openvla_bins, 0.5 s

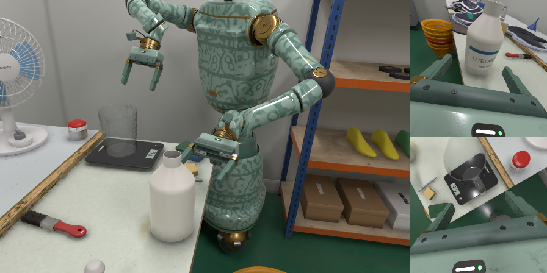R -229 -181 1017, -28 96 -5, -89 -24 38, 110. L -15 87 731, -48 57 -66, -87 -23 43, 110. Camera 495, 4 -90 -43

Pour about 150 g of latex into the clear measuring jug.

128 128 128 128 128 128 254 92 167 90 128 128 128 255
